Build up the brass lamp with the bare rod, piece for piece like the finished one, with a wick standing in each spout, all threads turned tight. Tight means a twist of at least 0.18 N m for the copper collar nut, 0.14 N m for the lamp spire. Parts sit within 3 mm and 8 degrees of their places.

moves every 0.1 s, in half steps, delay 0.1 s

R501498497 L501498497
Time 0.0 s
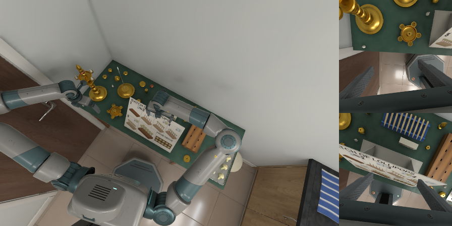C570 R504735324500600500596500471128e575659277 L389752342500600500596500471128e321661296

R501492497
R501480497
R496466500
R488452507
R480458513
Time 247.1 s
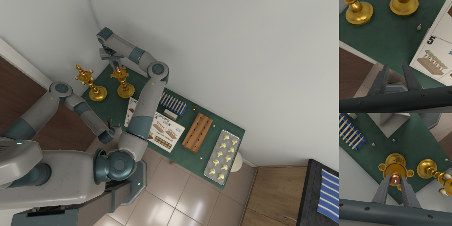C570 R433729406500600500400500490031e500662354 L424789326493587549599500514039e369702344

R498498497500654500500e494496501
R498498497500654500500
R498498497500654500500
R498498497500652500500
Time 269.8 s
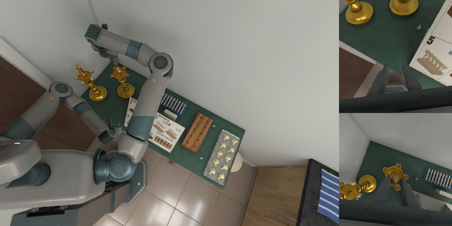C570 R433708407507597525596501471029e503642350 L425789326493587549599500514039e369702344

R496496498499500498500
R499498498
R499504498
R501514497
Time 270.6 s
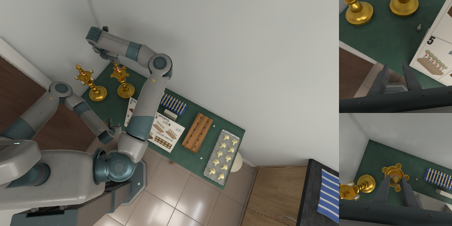C570 R433713407508597525596500471029e503645350 L424789326493587549599500514039e369702344

R498528497e499514503
R498518497500500500515
hold
hold
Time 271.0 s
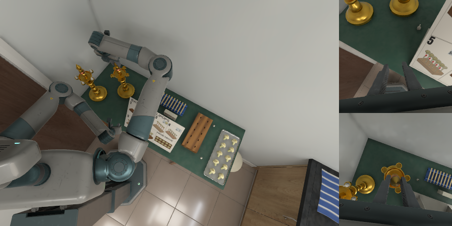C570 R433718407508597525596500470042e503647351 L424789326493587549599500514039e369702344

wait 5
R498498497
R500498496
hold
hold
R498498497
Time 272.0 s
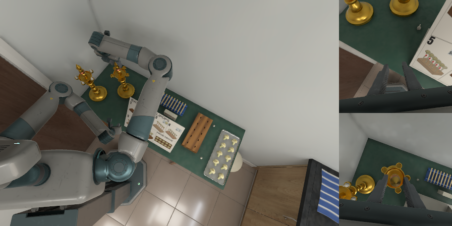C570 R433719407508597524596500471044e503647351 L424789326493587549599500514039e369702344

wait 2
R498496497494500501496
R497494495486500504500
R497494495475500509500
R496496493465500512500
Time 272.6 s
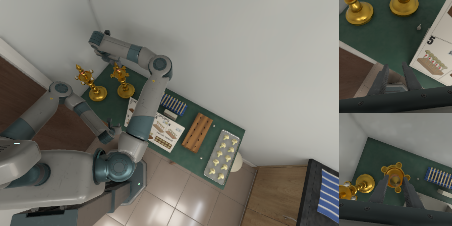C570 R434719407507597522596500471040e503648351 L424789326493587549599500514039e369702344

R495500491465500512500
R493504493470494509500
R496506493480468505500
R497502495489438502500e487510506
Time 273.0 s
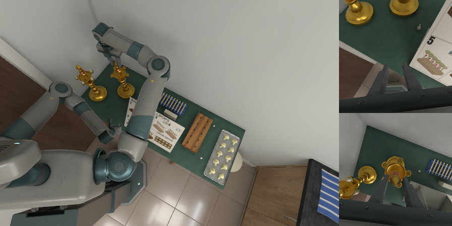C570 R433719407501600505596500471040e500650352 L424789326493587549599500514039e369702344

R497500495496414500500
R498498497499402498500
R498498497502398499500
R499498498502402499500
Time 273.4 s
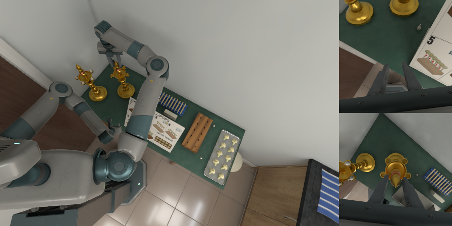C570 R433719406500600500600500508040e499652353 L424789326493587549599500514039e369702344

R499498498500428500500
R499496498500458500500
hold
R498498497500494500460
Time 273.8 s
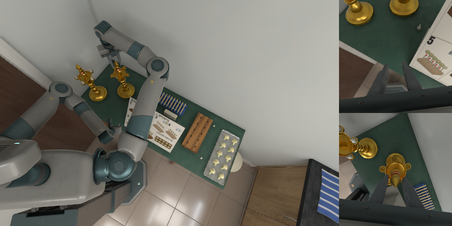C570 R433719406500600500587500550040e500653353 L424789326493587549599500514039e369702344

hold
hold
hold
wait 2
R498498497500546500500e494492501
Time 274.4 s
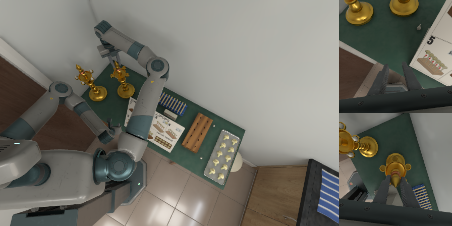C570 R433719406500600500586500552029e500654353 L424789326493587549599500514039e369702344

R498498497500590500500
R498498497500628500500
R496498498500642500500
R496498498500648500500e491488501
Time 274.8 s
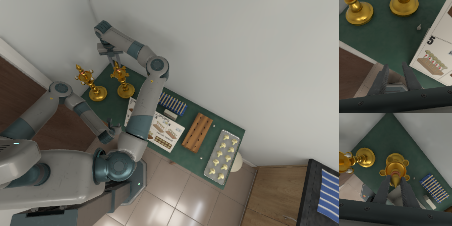C570 R433719406500600500600500509029e500652353 L424789326493587549599500514039e369702344

R496498498500650500500
R498498497500650500500
R498498497500650500500
R498498497500650500500e494492501
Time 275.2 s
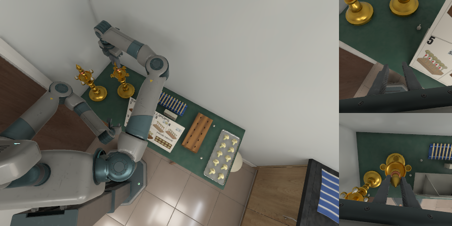C570 R433719406500600500576500435029e499650353 L424789326493587549599500514039e369702344

R498498497500650500500
R496498498500650500500e491486501
R496498498500642500500
R496498498500606500500
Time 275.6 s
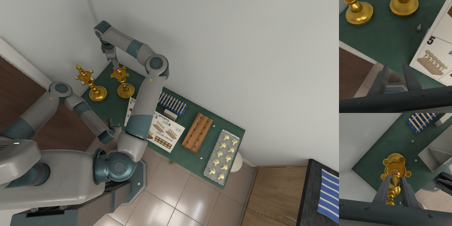C570 R433719406500600500506500400029e499649352 L424789326493587549599500514039e369702343

hold
hold
hold
hold
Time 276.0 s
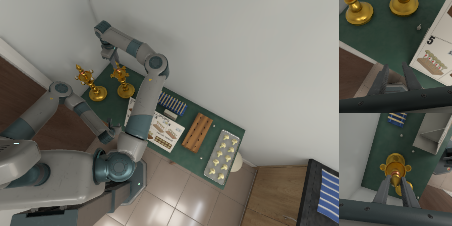C570 R433719406500600500470500405029e499647352 L425789326493587549599500514039e369702343

hold
R496498498500500500511
hold
hold
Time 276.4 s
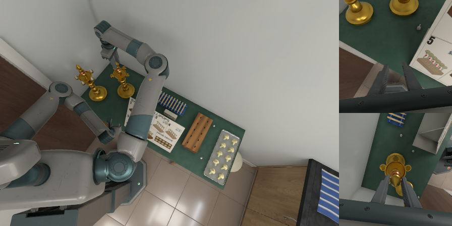C570 R433719406500600500470500405040e499647352 L424789326493587549599500514039e369702343

hold
R500496496500492500500
R500496496500454500500
R500498496500412500500e497508502
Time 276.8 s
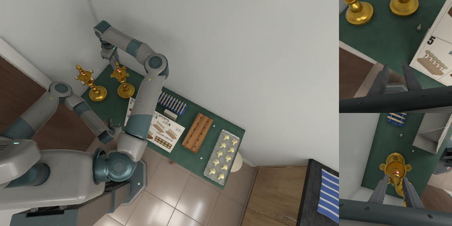C570 R433719406500600500472500404040e499647352 L424789326493587549599500514039e369702343

R498498497500376500500
R496498498500360500500
R496498498500352500500
R498498497500350500500e496518505
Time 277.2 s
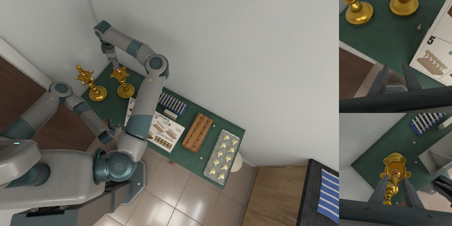C570 R433719406500600500533500406040e499649352 L424789326493587549599500514039e369702344

R499498498500350500500
R499498498502350499500e495508503
R498498497502350499500
R498498497500350500500
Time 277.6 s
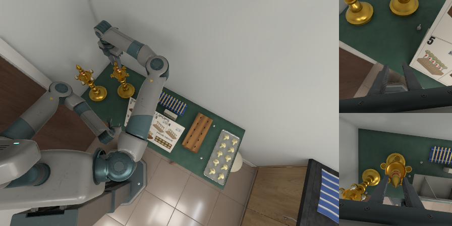C570 R433719407500600500591500459040e499651353 L424789326493587549599500514039e369702343

R498496497500350500500
R498498497499350498500e493514504
R498498497502350499500
R498498497502350499500e493506504
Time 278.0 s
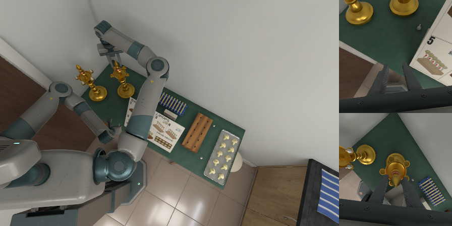C570 R433719406500600500593500537040e500653353 L424789326493587549599500514039e369702344

R498498497500350500500
R499498498500350500500
R499498498500350500500e493512504
R498498497502350499500
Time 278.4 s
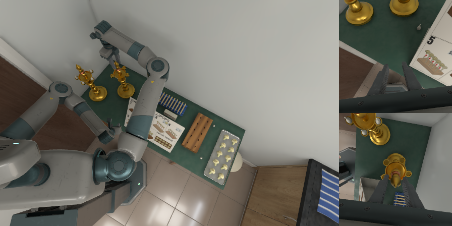C570 R433719406500600500537500593040e500654353 L424789326493587549599500514039e369702343

R498498497502350499500
R498498497502350499500e493508504
R496498498500350500500
R496496498500350500500
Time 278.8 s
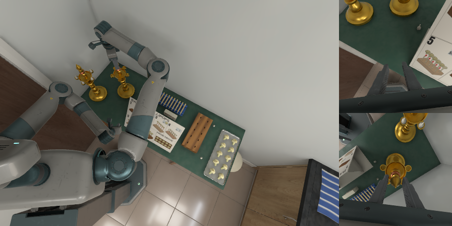C570 R433719406500600500459500591040e500656353 L424789326493587549599500514039e369702343

R498498497500348500500e492504502
R498498497502348499500
R499498498502350499500
R498496497500350500500
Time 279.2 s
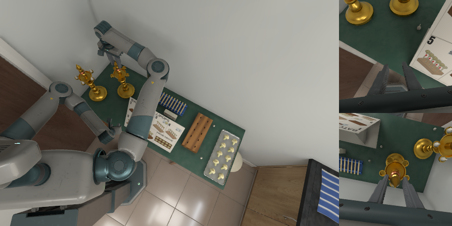C570 R433719406500600500406500533040e500656353 L424789326493587549599500514039e369702344

R498496497500350500500e495506503
R498498497500356500500
R498498497500394500500
hold
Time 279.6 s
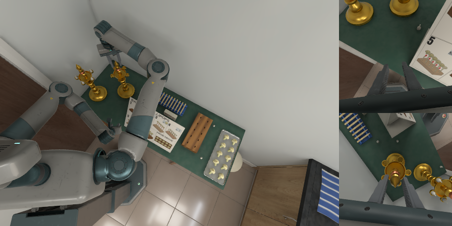C570 R433719406500600500410500456040e500657353 L424789326493587549599500514039e369702344

R498498497500474500500
R497498499500492500460
hold
hold
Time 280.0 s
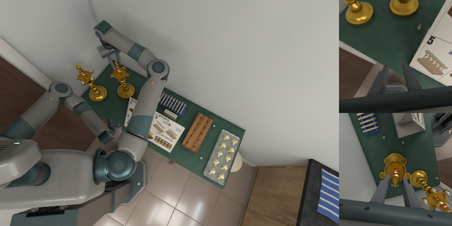C570 R433719406500600500419500441029e500658353 L424789326493587549599500514039e369702344

hold
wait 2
R498498497500544500500
R498498497500590500500e496494500
R498498497500628500500
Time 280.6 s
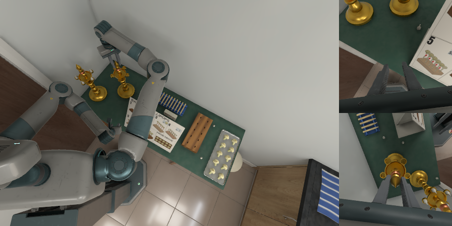C570 R433719406500600500417500444029e499658354 L425789326493587549599500514039e369702344

R498498497500642500500
R496498498500648500500
R496498498500648500500e494494501
R496498498500650500500
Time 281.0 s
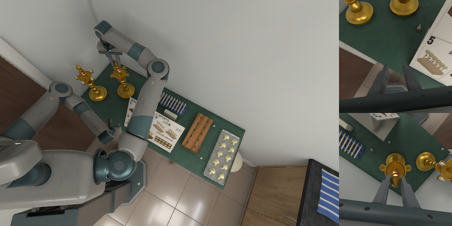C570 R433719406500600500401500511029e500657353 L424789326493587549599500514039e369702344

R496498498500650500500
R496498498500650500500
R496498498500650500500e494494501
R496498498500650500500
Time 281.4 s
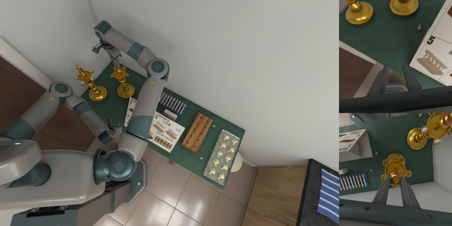C570 R433719406500600500439500579029e500656353 L424789326493587549599500514039e369702344

R496498498500650500500
R496498498500650500500
R496498498500650500500e494492501
R496498498500650500500
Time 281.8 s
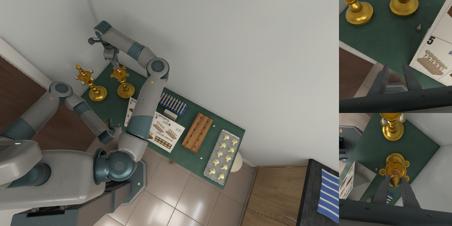C570 R433719406500600500515500599029e500655353 L425789326493587549599500514039e369702344

R496498498500650500500
R496496498500650500500
R496496498500650500500e494494501
R496496498500650500500
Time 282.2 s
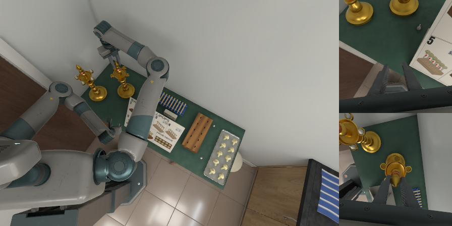C570 R433719406500600500582500558029e499653353 L424789326493587549599500514039e369702344

R496496498500650500500e493486500
R496496498500652500500
R496496498500652500500
R496496498500650500500e494492501
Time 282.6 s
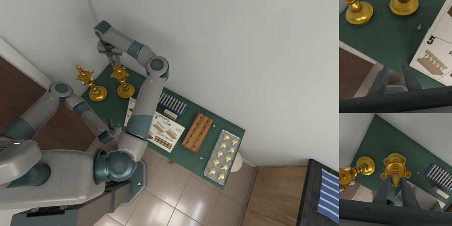C570 R433719406500600500598500481029e499651353 L424789326493587549599500514039e369702344

R496496498500650500500
R496496498500650500500e494484499
R496496498500650500500
R496496498500650500500
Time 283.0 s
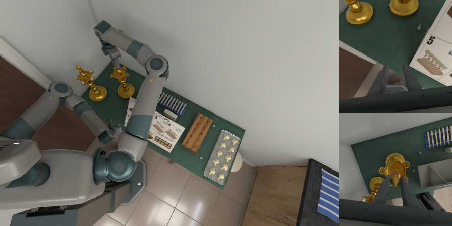C570 R433719406500600500554500416029e499650353 L424789326493587549599500514039e369702343

R498496497500644500500
R498496497500606500500
R498496497500562500500
hold
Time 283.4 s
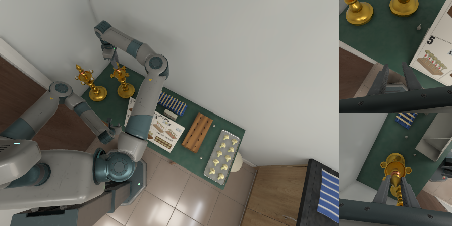C570 R433719406500600500482500402029e499648352 L424789326493587549599500514039e369702344

hold
hold
hold
R496496498500500500511
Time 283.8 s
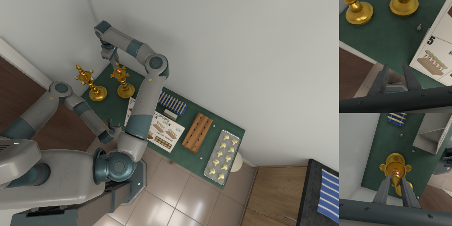C570 R433719406500600500471500404029e499648352 L424789326493587549599500514039e369702344

hold
hold
R498498497
R498498497502492499500
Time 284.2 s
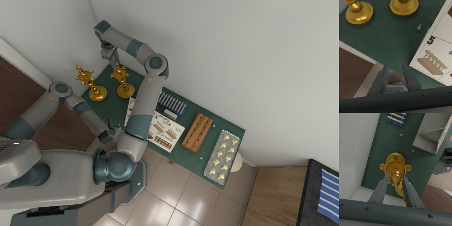C570 R433719406500600500471500404040e499648352 L424789326493587549599500514039e369702344

R498498497502456499500e495504503
R498498497500412500500
R498498497500376500500e495508503
R498500497500360500500
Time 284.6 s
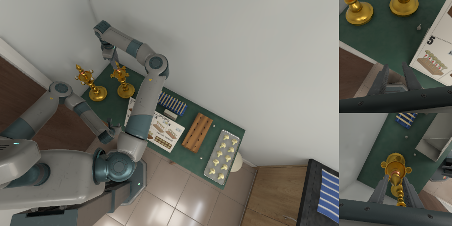C570 R433719406500600500497500400040e499648352 L424789326493587549599500514039e369702343

R501500497500354500500
R498498497500350500500
R498498497499350498500e495516503
R498496497502350499500
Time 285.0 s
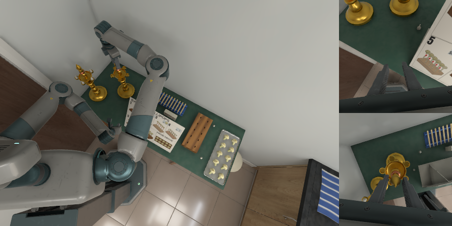C570 R433719406500600500568500427040e499650353 L424789326493587549599500514039e369702344

R498496497502350499500
R498498497500350500500e495510503
R499498498499350498500
R499498498499350498500
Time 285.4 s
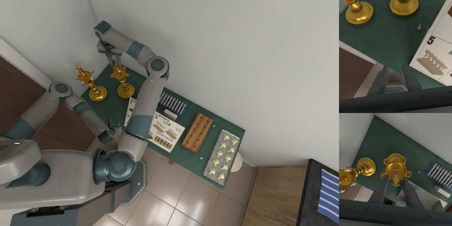C570 R433719406500600500600500498040e500652353 L424789326493587549599500514039e369702344

R496498498502350499500
R496498498500350500500e495512503
R498498497500350500500
R498498497500350500500
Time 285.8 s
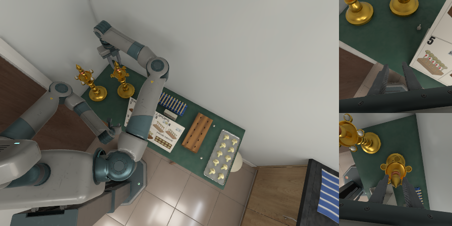C570 R433719406500600500570500571040e500654353 L424789326493587549599500514039e369702344

R498498497502348499500e495508503
R498498497502350499500
R499498498502350499500
R498498497500350500500e495510503
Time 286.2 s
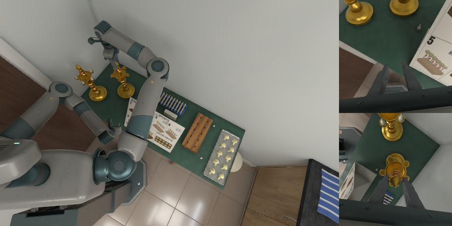C570 R433719406500600500497500600040e500655353 L424789326493587549599500514039e369702344

R498498497500350500500
R498496497500350500500
R498498497500350500500e494504501
R499498498500350500500
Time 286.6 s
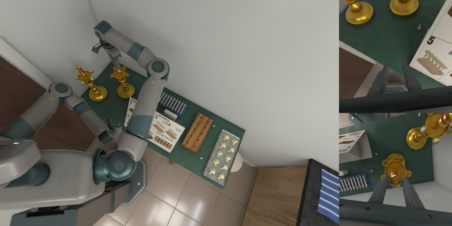C570 R433719406500600500426500567040e500656353 L424789326493587549599500514039e369702343

R499498498500350500500
R498496497500350500500
R498498497502348499500e497504502
R498498497502356499500
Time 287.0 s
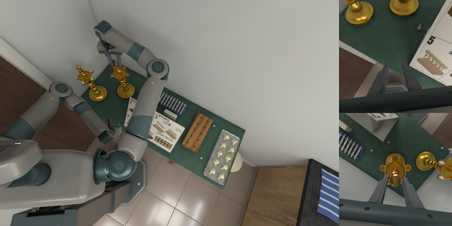C570 R433719406500600500400500493040e499657353 L424789326493587549599500514039e369702344

R496498498500394500500
R498498497500438500500
hold
R498498497500492500460
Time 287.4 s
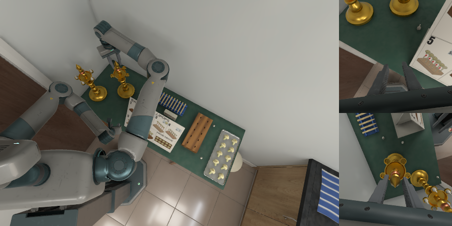C570 R433719406500600500419500442040e499657354 L424789326493587549599500514039e369702344

hold
hold
hold
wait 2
R496498498500544500500
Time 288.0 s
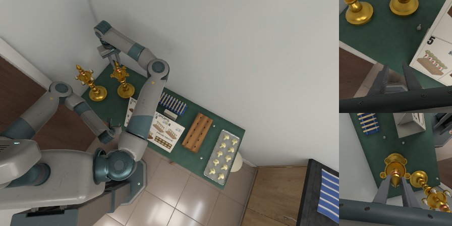C570 R433719406500600500420500440029e500657353 L424789326493587549599500514039e369702344

R496498498500590500500
R496498498500628500500e494498501
R496498498500642500500
R496498498500646500500
